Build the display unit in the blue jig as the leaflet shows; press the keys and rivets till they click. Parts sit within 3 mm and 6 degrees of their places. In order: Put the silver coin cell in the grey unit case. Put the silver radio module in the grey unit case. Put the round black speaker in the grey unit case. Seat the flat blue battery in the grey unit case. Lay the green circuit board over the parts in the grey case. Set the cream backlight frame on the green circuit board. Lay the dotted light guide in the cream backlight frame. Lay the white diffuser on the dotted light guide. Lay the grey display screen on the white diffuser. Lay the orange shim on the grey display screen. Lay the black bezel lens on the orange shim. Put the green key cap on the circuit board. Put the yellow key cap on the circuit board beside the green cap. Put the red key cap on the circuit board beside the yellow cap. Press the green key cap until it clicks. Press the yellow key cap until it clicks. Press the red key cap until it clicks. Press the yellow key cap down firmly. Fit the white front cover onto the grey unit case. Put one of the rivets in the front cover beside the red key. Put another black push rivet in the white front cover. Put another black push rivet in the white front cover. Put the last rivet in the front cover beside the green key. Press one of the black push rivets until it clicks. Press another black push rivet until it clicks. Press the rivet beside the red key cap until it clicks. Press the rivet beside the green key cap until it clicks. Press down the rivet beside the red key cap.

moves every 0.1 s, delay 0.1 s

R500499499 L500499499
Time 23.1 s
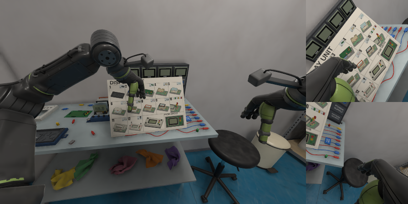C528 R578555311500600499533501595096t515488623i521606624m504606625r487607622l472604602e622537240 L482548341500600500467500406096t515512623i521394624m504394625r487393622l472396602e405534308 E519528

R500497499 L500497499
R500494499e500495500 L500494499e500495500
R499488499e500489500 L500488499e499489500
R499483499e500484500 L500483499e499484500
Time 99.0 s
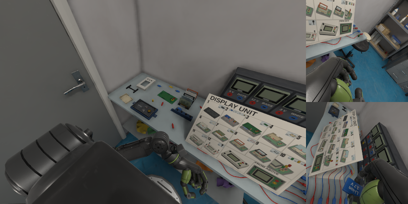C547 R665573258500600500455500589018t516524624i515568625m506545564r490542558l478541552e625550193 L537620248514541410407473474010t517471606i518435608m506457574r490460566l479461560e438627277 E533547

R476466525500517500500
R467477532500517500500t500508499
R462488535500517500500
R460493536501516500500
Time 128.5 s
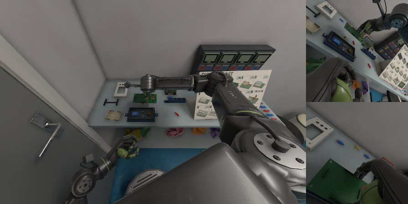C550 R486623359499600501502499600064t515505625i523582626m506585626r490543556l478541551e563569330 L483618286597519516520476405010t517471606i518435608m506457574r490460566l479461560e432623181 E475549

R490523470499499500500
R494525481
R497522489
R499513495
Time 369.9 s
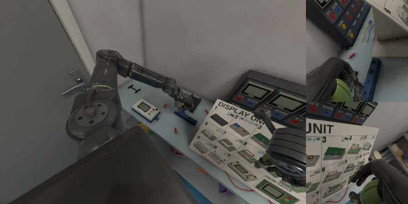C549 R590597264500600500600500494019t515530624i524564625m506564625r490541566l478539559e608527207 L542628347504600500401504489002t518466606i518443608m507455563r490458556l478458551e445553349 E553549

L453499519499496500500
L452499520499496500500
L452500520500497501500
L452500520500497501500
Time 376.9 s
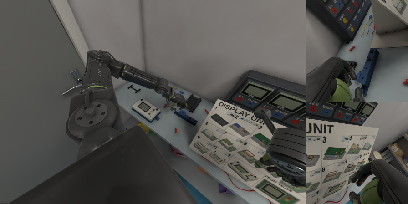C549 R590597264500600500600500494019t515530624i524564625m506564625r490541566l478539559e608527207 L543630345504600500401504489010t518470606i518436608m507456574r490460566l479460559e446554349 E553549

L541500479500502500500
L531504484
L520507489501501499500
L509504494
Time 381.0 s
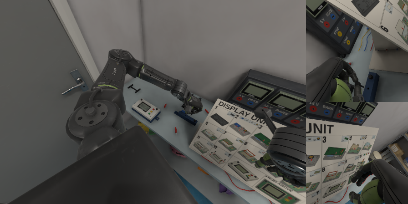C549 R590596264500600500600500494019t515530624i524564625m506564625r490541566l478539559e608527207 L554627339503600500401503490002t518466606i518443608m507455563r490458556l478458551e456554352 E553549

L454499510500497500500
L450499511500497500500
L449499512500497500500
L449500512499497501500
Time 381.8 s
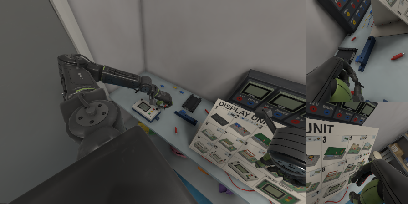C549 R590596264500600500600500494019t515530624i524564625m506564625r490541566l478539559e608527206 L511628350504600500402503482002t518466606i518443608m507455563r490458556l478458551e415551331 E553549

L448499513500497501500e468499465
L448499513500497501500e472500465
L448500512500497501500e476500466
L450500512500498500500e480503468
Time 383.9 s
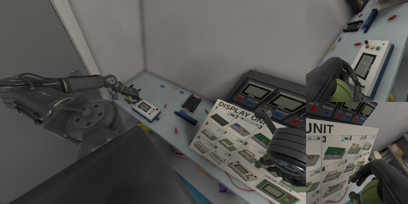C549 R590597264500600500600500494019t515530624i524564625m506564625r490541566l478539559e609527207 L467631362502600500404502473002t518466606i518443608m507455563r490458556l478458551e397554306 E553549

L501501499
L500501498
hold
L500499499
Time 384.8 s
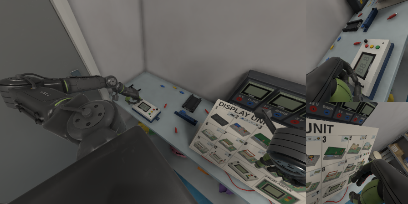C549 R590597264500600500600500494019t515530624i524564625m506564625r490541566l478539559e609527207 L468634362502600500404502473002t518466606i518443608m507455563r490458556l478458551e398555307 E553549

L499509499
L500505499
hold
L500499499
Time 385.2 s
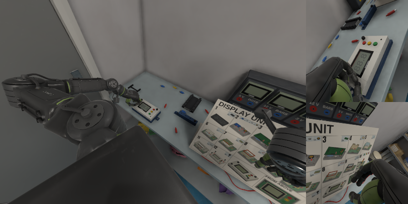C549 R590597264500600500600500494019t515530624i524564625m506564625r490541566l478539559e609527207 L468637362502600500404502473002t518466606i518443608m507455563r490458556l478458551e398556308 E553549

hold
Lt500496498i501506497r500499499
Lt500499499i500502499
Lt500501500i500499500r500501500
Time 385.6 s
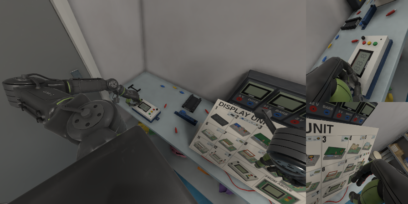C549 R590597264500600500600500494019t515530624i524564625m506564625r490541566l478539559e609527207 L468637362502600500404502473002t518466606i518443608m507455563r490458556l478458551e398556308 E553549

Lt500504501i500497500r500501500
Lt500506501i500495500
Lt500506501i499493500m500501505r500501502l500500503
Lt500502500i499495500m500502507r500501506l500501503
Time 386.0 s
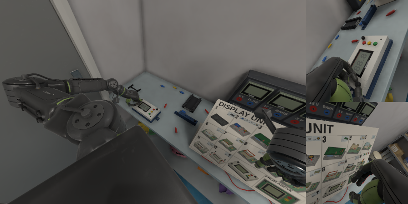C549 R590597264500600500600500494019t515530624i524564625m506564625r490541566l478539559e609527207 L468637362502600500404502473009t518471607i518439608m507455563r490459556l478458551e398556308 E553549

Lm500502508r500501505l501502506
L500498499t500498499m500500506
L500493499i500501500m499499504r500500502l500500503
L501487499r500500502l500500502
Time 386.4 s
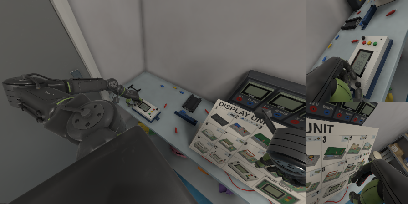C549 R590597264500600500600500494019t515530624i524564625m506564625r490541566l478539559e609527207 L467637362502600500404502473011t518471607i517435608m507457571r490460562l479460557e398556308 E553549

L501482499m500500502r500500502
L500481499r500500502
L500488499m500500501r500500502l500500501
Lr500500502
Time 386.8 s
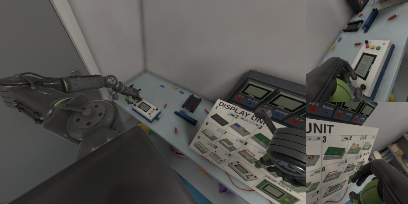C549 R590597264500600500600500494019t515530624i524564625m506564625r490541566l478539559e609527207 L468630362502600500404502473010t518470606i518436608m506457574r490460564l478460559e397553306 E553549

L500499499l501501501
hold
L502498498
L511498496500502500500
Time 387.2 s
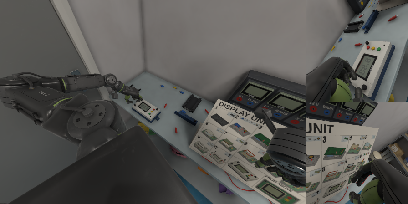C549 R590597264500600500600500494019t515530624i524564625m506564625r490541566l478539559e609527207 L468630362502600500404502473010t518470606i518436608m506457574r490460566l479461560e397553305 E553549

L523499493500503500500
L535499489500505500500
L543499486500506500500e514499525
L549499484500506499500
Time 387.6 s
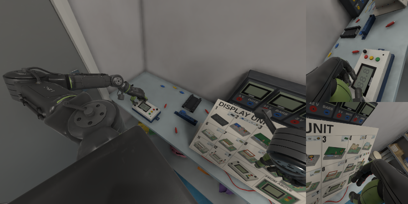C549 R590597264500600500600500494019t515530624i524564625m506564625r490541566l478539559e609527207 L482630358502600500402502480010t518470606i518436608m506457574r490460566l479461560e402552314 E553549

L550499484501507499500
L550499483501507500500
L550498484500507499500
L550499484500507499500
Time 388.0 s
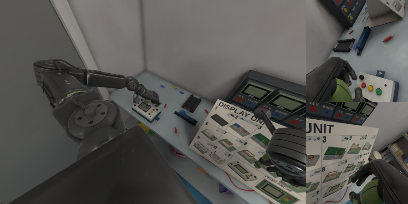C549 R590597264500600500600500494019t515530624i524564625m506564625r490541566l478539559e609527207 L501630352503600500401503489010t518470606i518436608m506457574r490460566l479461560e410552325 E553549

L549499484500506500500
L549499483500506500500
L549499484500507499500
L549499484500507499500
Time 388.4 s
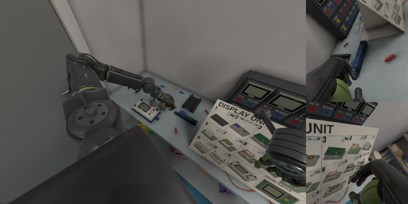C549 R590597264500600500600500494019t515530624i524564625m506564625r490541566l478539559e608527207 L526630345503600499400503501010t518470606i518436608m506457574r490460566l479461560e431553343 E553549

L549499484500506499500
L550498484501506499500e551502518
L549499484501507499500e552500514
L548499484500507499500e551501510
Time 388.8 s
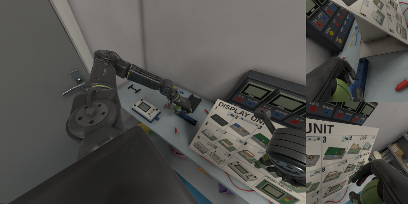C549 R590597264500600500600500494019t515530624i524564625m506564625r490541566l478539559e608527207 L546630339504600499401504510010t518470606i518436608m506457574r490460566l479461560e448554350 E553549

L544500485500506499500e547501506
L534504488
L522506492
L510505495500500500500
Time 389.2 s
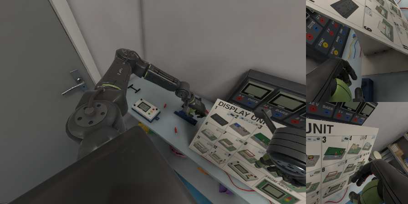C549 R590596264500600500600500494019t515530624i524564625m506564625r490541566l478539559e608527207 L563631333504600499401504516010t518470606i518436608m506457574r490460566l479461560e468554353 E553549

hold
hold
hold
L499508499
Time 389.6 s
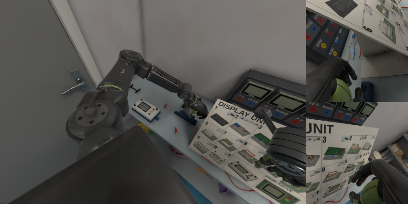C549 R590596264500600500600500494019t515530624i524564625m506564625r490541566l478539559e608527207 L565632333504600499401504516010t518470606i518436608m506457574r490460566l479461560e471555353 E553549

L499516500501501499500
L499517500
L499513498
L499506498
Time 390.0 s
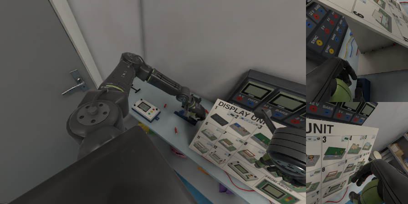C549 R590597264500600500600500494019t515530624i524564625m506564625r490541566l478539559e608527207 L564639333505600499402505517010t518470606i518436608m506457574r490460566l479461560e472558352 E553549

hold
Lt500500501
Lt500496501i501505500
hold
Lt500496500i501505500
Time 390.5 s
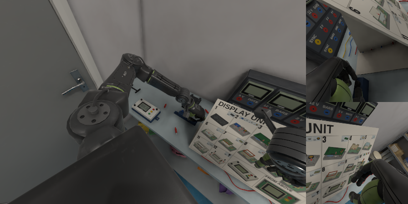C549 R590596264500600500600500494019t515530624i524564625m506564625r490541566l478539559e608527207 L564640333505600499402505517007t518469606i518438608m506457574r490460566l479461560e472559352 E553549

Li500505500
Lt500498500i500505500
Lt500501500i500502499
Lt501498498i501503497m500500498r500499498l500499498
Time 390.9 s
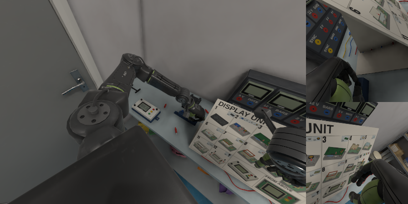C549 R590597264500600500600500494019t515530624i524564625m506564625r490541566l478539559e608527207 L564640333505600499402505517003t517467607i518442608m506457574r490460566l479461560e472559353 E553549

Lt501495497i501505496m500500497r500500497l500500497
Lm500500497l501500497
Lt500494498i501507498m500500497r500500497l501500497
Lm500500497r500500497
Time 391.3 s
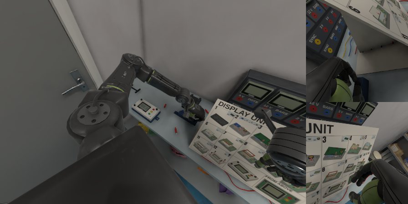C549 R590597264500600500600500494019t515530624i524564625m506564625r490541566l478539559e608527207 L564640333505600499402505517002t518466605i518442607m506457571r490460563l479461557e472559352 E553549

Lm500500497l500500498
L500498499m500500497r500500497l500500498
L500495499
L500489499m500500497r500499497l500499498
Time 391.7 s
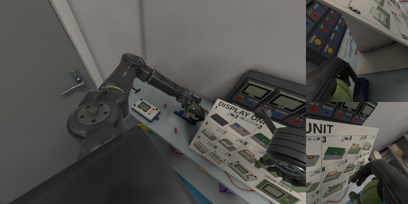C549 R590596264500600500600500494019t515530624i524564625m506564625r490541566l478539559e608527207 L564639333505600499402505517002t517466606i519443608m506457567r490460559l479461554e472558352 E553549

L500481499
L500476499t501494497i501506496m500500497l500499498
L500476499m500499498r500499498
L499480498
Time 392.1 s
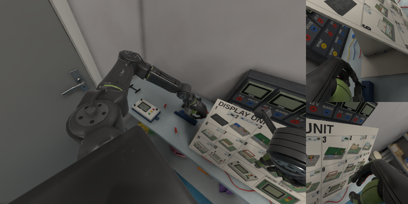C549 R590596264500600500600500494019t515530624i524564625m506564625r490541566l478539559e608527207 L564632333505600499402505517002t518466606i518443608m506457564r490459558l479460552e470556353 E553549

L500488498
L500495499m500499499r499498499l500499499
hold
hold
L488499500500497500500
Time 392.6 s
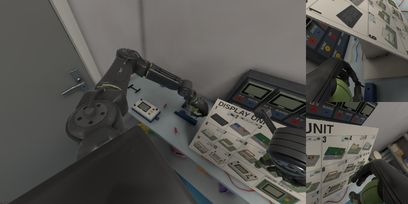C549 R590596264500600500600500494019t515530624i524564625m506564625r490541566l478539559e608527207 L564628333505600499402505517002t518466606i518443608m506455563r490457556l478458551e469553353 E553549

L475499501500495500500
L462499502501493500500e465497497
L452499503501492500500
L447499503500491500500
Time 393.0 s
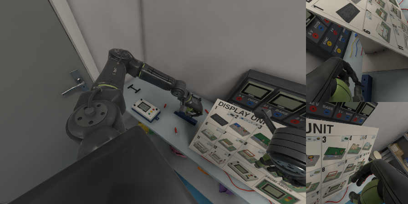C549 R590597264500600500600500494019t515530624i524564625m506564625r490541566l478539559e608527207 L552628334505600501401505509002t518466606i518443608m506455563r490457556l478458551e453553351 E553549

L446501503500490500500
L447500503501490500500
L446500503501491500500
L446499504500491500500
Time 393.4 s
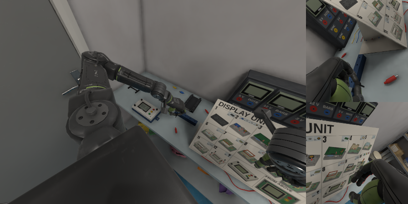C549 R590597264500600500600500494019t515530624i524564625m506564625r490541566l478539559e608527206 L528628336505600502400506494002t518466606i518443608m506455563r490457556l478458551e428553341 E553549

L447500504500491500500
L449500503500491501500
L451500503500491501500e460492459
L461499503501493500500
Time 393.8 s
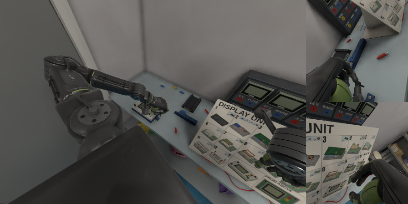C549 R590597264500600500600500494019t515530624i524564625m506564625r490541566l478539559e609527207 L504629339505600503402506480002t518466606i518443608m506455563r490457556l478458551e408549323 E553549

L473499502501495500500
L486500500
L496500500
hold
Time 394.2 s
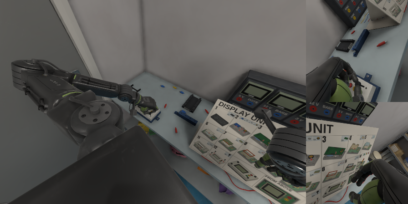C549 R590597264500600500600500494019t515530624i524564625m506564625r490541566l478539559e609527207 L494629340505600504404506474002t518466606i518443608m506455563r490457556l478458551e403547317 E553549

hold
L500499499500499500500
hold
L500500498
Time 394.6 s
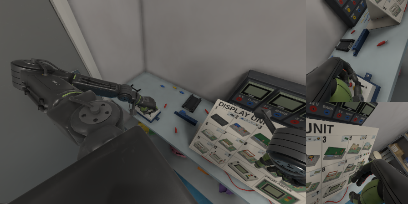C549 R590597264500600500600500494019t515530624i524564625m506564625r490541566l478539559e608527207 L494629340505600504404506473002t518466606i518443608m506455563r490457556l478458551e403547317 E553549

L501503498501500500500
L501505498501500499500
L501505499501500499500
L500504499
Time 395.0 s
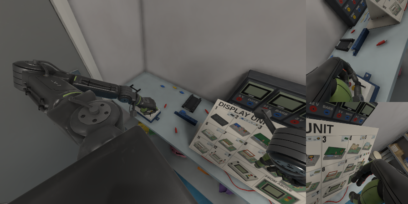C549 R590597264500600500600500494019t515530624i524564625m506564625r490541566l478539559e608527207 L494631340506600505404507473002t518466606i518443608m506455563r490457556l478458551e403549317 E553549

L500502500501500500500
L501501500
L502501500
L501502500
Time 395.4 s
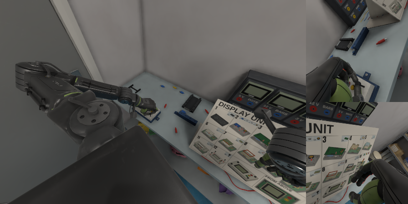C549 R590597264500600500600500494019t515530624i524564625m506564625r490541566l478539559e609527207 L495632340506600506404507473002t518466606i518443608m506455563r490457556l478458551e404550318 E553549

L500502499
Lt500497499i501505498
Lt500498499i501503498m500500501r500500501l500500501
Lm500501502
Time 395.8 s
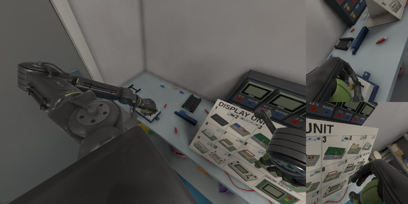C549 R590597264500600500600500494019t515530624i524564625m506564625r490541566l478539559e609527207 L495633340506600506404507473002t518466606i518443608m506455563r490457556l478458551e404550318 E553549

Lr500501502l501501502
Lm500501502
L500502499
L500506498
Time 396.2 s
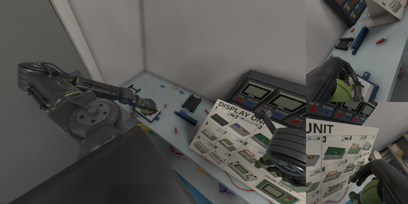C549 R590597264500600500600500494019t515530624i524564625m506564625r490541566l478539559e609527207 L495634340506600506404507473002t518466606i519442608m506456565r490458558l479459553e404550318 E553549

L500509498
L500510499
L500507499
Li500503499r500500501
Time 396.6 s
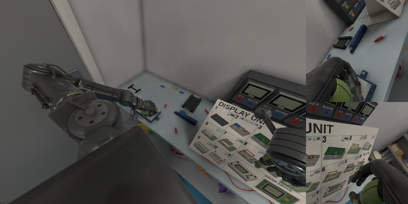C549 R590597264500600500600500494019t515530624i524564625m506564625r490541566l478539559e609527207 L495638340506600506404507473002t518466606i519443607m506456565r490458558l479459553e405552319 E553549

hold
L500499499
hold
Lt500499500i500502500
